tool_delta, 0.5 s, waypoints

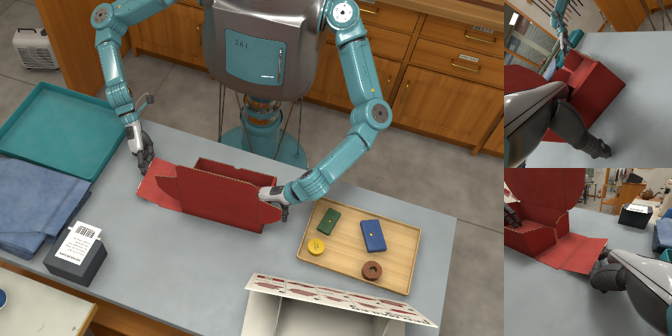R -265 1331 968, 58 81 0, -19 14 -97, 0, tips 24 84 87, 17 132 105, 5 40 64. L 86 1322 758, -9 99 -14, 94 4 -34, 91, tips 15 6 124, 21 -99 126, 4 -102 125. Base. Camera 1337, 3 82 57, 100 -3 0

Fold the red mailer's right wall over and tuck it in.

R530498484502525496500t500500500i504498502m500500501 L505502516494500501485t501498500i502506502m500500500 B500500500
